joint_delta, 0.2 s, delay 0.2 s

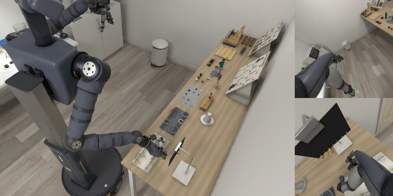R joints -47 -2 42 107 -3 -32 149, 130 -579 905, 79 -40 -47, -61 -57 -55, 29, tips 16 16 107, 16 78 107, 6 43 74, -10 41 65, -21 40 59. L joints 78 18 -54 104 46 -112 62, 547 43 1322, 0 0 -100, -100 0 0, 96, tips 15 12 123, 21 -106 124, 4 -106 125, -13 -107 122, -28 -104 102. Torso joints 899. Base. Camera -421 -689 1945, 61 27 -74, 43 -90 3

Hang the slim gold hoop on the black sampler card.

R577554433560495110514501t500500500i500500500m500500500r500499501l500499501 L500500500500500500500500 B500500500
